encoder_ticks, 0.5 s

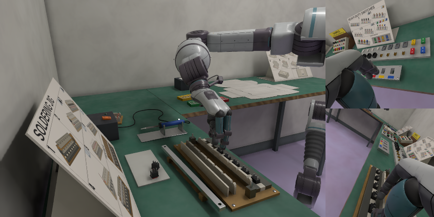R joints 89 88 -67 114 110 -38 -35, 631 -404 856, 12 14 -98, 68 71 18, 11, tips 22 36 153, 23 80 155, 9 55 87. L joints 122 30 -75 113 58 -97 77, 718 -23 1033, 0 0 -100, -100 0 0, 119, tips 22 14 152, 30 -130 154, 6 -130 154. Torso joints 341. Camera 1232 -228 1174, -80 -50 -32, -52 85 -3
3064,3055,1285,3347,3302,1621,1654,11,22,36,153,23,80,155,9,55,87,3440,2388,1197,3336,2709,940,2921,119,22,14,152,30,-130,154,6,-130,154,341

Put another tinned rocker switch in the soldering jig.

3087,3025,1319,3337,2950,1572,2184,11,22,36,153,23,80,155,9,54,93,3440,2388,1197,3335,2708,941,2921,119,22,14,152,30,-130,154,6,-130,154,341
